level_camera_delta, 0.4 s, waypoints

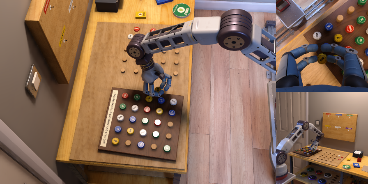R 24 1298 706, 35 87 -36, -72 1 -69, 5, tips 18 -16 127, 18 5 124, -18 19 131, -18 -20 131. Base. Camera 1370, -5 88 48, 100 6 0

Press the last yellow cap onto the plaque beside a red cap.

R531499405500500500501t500500499i500500500m500484492r500516491
